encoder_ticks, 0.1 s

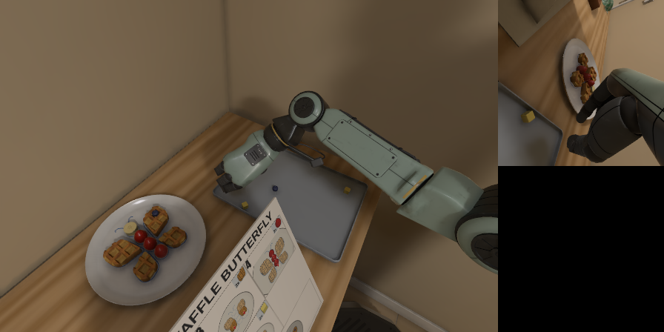R joints -9 7 88 42 -72 -111, 578 210 94, 51 13 -85, -25 97 0, 11, tips 19 35 149, 20 78 151, 8 52 90, -13 48 79. Torso joints 839. Base. Camera 217 390 593, 57 -36 -74, -52 -85 2
1950,2128,3050,2531,1223,780,11,19,35,149,20,78,151,8,52,90,-13,48,79,839,0,0,2048

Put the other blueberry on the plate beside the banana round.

2017,2085,3097,2535,1207,770,12,19,34,149,20,78,150,7,52,90,-13,48,80,839,0,0,2048
